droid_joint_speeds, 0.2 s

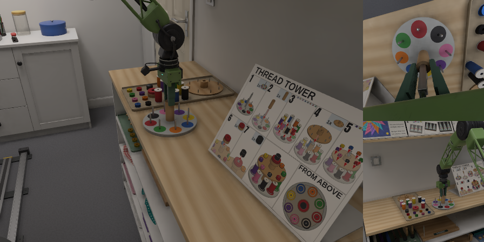R joints 5 41 99 0 40 -5, 875 -73 900, 0 0 -100, 0 100 0, 29. Torso joints 597. Base. Camera 535 -995 1369, 34 81 -48, 92 -39 0

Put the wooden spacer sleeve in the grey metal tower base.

[0.00, 0.01, 0.01, 0.00, -0.02, 0.00, 1.00, 0.000, 0.000, 0.000, 0.00]
